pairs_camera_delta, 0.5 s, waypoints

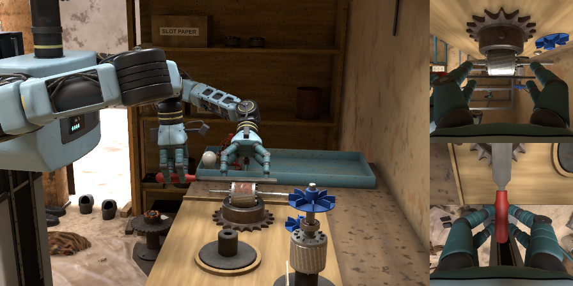R -96 82 1192, 8 98 20, -8 21 -98, 15, tips 19 -15 130, 19 16 130, -19 17 130, -19 -17 130. L 77 77 1230, -8 72 -69, 100 2 -10, 93, tips 19 54 131, 19 -54 131, -19 -54 132, -19 54 131. Camera 1346, 0 -96 -29

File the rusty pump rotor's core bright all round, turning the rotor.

R: position x=-2 y=+4 z=-10 rotation rx=+13.5 ry=+0.9 rz=-1.6 grip=-15 thumb thumb_x=+0 thumb_y=+31 thumb_z=-18 index index_x=-1 index_y=-47 index_z=-37 middle middle_x=+0 middle_y=-48 middle_z=-43 ring ring_x=+0 ring_y=+48 ring_z=-49 | L: position x=+1 y=-15 z=+0 rotation rx=+7.1 ry=+0.1 rz=-0.4 grip=+1 thumb thumb_x=+0 thumb_y=+0 thumb_z=+0 index index_x=+0 index_y=+0 index_z=+0 middle middle_x=+0 middle_y=+0 middle_z=+0 ring ring_x=+0 ring_y=+0 ring_z=+0
